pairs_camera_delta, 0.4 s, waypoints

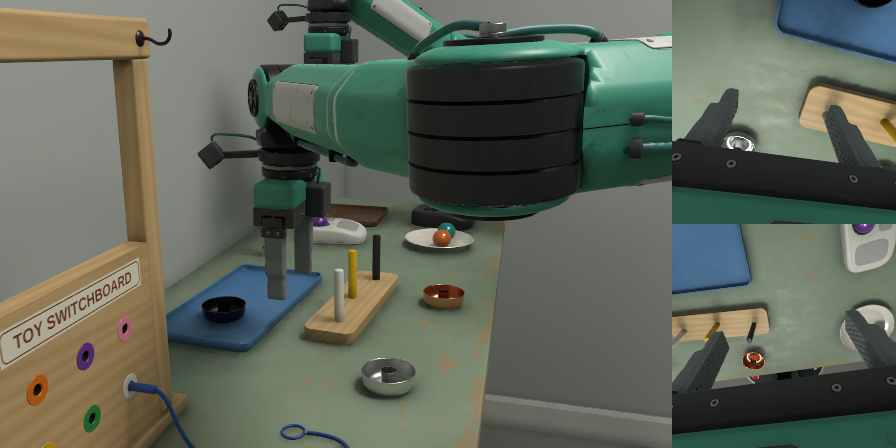R -11 -179 1059, 0 97 26, 27 -25 93, 110. L -53 61 784, -1 97 26, 27 -25 93, 82. Camera 360, 0 -97 -26

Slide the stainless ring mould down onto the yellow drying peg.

R: position x=+0 y=+0 z=+0 rotation rx=+0.0 ry=+0.0 rz=+0.1 | L: position x=+108 y=+53 z=-98 rotation rx=-0.1 ry=+0.1 rz=-0.5
